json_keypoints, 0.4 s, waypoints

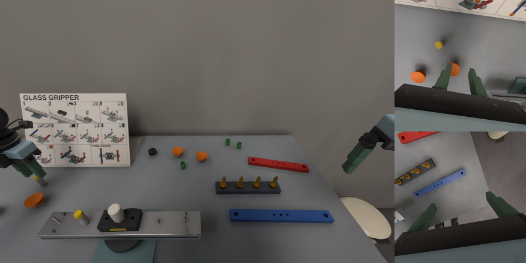R 402 -384 263, 0 1 -100, -21 -98 -1, 110. L 513 520 115, -1 -2 -100, -11 -99 2, 38. Base. Camera 188 0 533, 79 0 -61, 0 -100 0
{"right": {"points": [401.8, -384.7, 383.2, 416.0, -320.0, 263.9, 388.6, -447.1, 262.6]}, "left": {"points": [514.3, 521.8, 235.2, 509.9, 491.1, 115.7, 516.4, 548.3, 114.7]}, "base": [0.0, 0.0, 0.000]}

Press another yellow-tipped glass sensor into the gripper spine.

{"left": {"points": [548.4, 578.5, 209.2, 548.9, 548.5, 89.4, 548.5, 606.1, 88.9]}, "base": [-0.1, 0.0, 0.000]}
